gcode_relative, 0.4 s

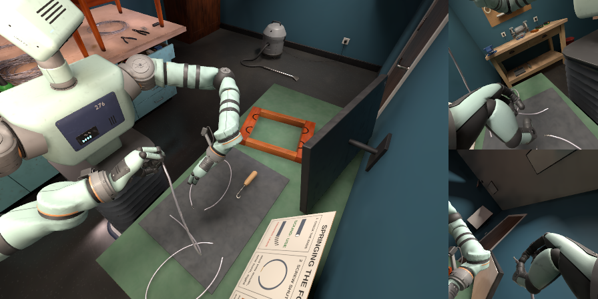R 437 -13 443, 29 77 -57, 25 51 82, 0, tips 15 32 91, 16 42 92, 6 38 52. L 404 103 204, -36 -4 -93, -11 99 0, 9, tips 14 -24 90, 15 -55 92, 5 -37 62. Base. Camera 720 -182 834, -37 54 -76, 82 58 1

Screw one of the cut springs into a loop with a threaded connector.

T1 G91 G1 X17.6 Y-20.8 Z-57.1 A3.3 B-1.7 C-8.1 S0.2
T2 G91 G1 X-4.3 Y-18.3 Z-21.2
